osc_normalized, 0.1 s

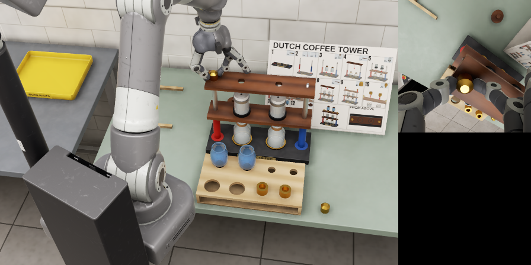R 584 134 324, 0 0 -100, 82 -58 0, 23, tips 0 -24 176, 30 105 172, 0 22 178, -30 100 174. Base. Camera -469 -607 1451, 53 42 -74, 55 -83 -7

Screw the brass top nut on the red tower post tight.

[0.003, -0.001, 0.000, -0.007, 0.002, -0.326, 0.90, 0.000, 0.000, 0.000, 0.000, 0.000, 0.000, 0.000, 0.000, 0.000, 0.000, 0.000, 0.000, 0.000, 0.000, 0.000]
